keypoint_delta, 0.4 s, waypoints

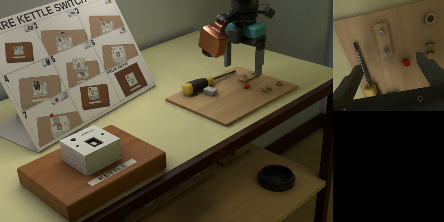R 180 520 1258, 0 100 0, 70 0 -71, 93. Camera 577, -2 46 89, 100 5 0

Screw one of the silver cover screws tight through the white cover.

R510504512499500497502499501
